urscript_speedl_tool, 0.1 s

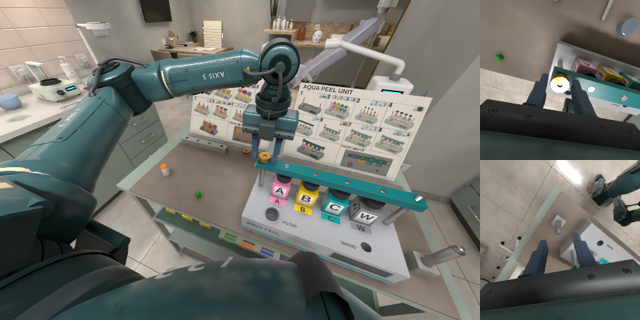R 443 251 89, 0 100 0, -88 0 -48, 43. L 64 272 309, -1 100 0, 96 0 -29, 39. Base. Camera 475, 0 68 73, 100 0 0

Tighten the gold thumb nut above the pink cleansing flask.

speedl(in_tool([0.000, 0.000, 0.000, 0.00, 0.00, 0.00]), a=5) # right
rq_move(156) # right
speedl(in_tool([-0.002, 0.003, 0.000, 0.02, -0.02, -2.16]), a=5) # left
rq_move(164) # left
set_base([0.000, 0.000, 0.00])
